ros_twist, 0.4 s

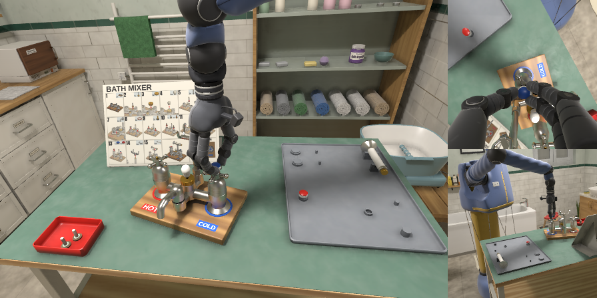R 728 -25 177, 1 0 -100, -35 94 0, 13, tips 0 -19 176, 15 17 178, -15 17 178. Base. Camera 227 148 552, 78 -31 -54, -40 -92 -6

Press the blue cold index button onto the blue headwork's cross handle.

twist: {linear: {x: -0.002, y: 0.000, z: -0.011}, angular: {x: 0.00, y: 0.00, z: 0.00}}
gripper: {position: 0.000}
thumb: {thumb_x: 0.000, thumb_y: 0.000, thumb_z: 0.000}
index: {index_x: 0.000, index_y: 0.000, index_z: 0.000}
middle: {middle_x: 0.000, middle_y: 0.000, middle_z: 0.000}
cmd_vel: {linear: {x: 0.000, y: 0.000}, angular: {z: 0.000}}
